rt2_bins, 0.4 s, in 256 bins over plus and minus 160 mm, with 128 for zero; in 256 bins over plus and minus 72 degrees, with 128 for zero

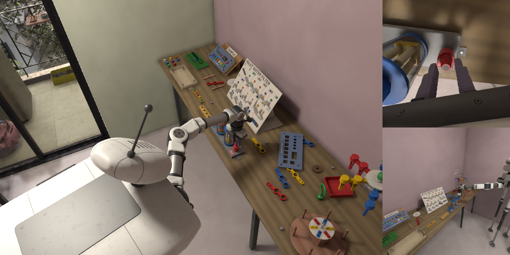R 818 286 97, 1 1 -100, 10 -99 -1, 28. Base. Camera 48 -523 1334, 37 61 -70, 80 -59 -10

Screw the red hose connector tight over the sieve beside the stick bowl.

0 128 127 128 128 128 128 236 128 128 128
